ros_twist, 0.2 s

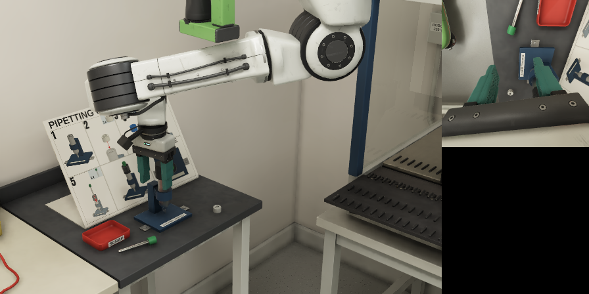R 773 73 166, 1 -2 -100, 95 31 0, 58. Base. Camera -357 832 840, 70 -60 -40, -65 -76 0

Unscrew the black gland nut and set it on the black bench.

twist: {linear: {x: 0.041, y: -0.042, z: 0.074}, angular: {x: 0.00, y: 0.00, z: -2.11}}
gripper: {position: 0.058}
cmd_vel: {linear: {x: 0.000, y: 0.000}, angular: {z: 0.00}}
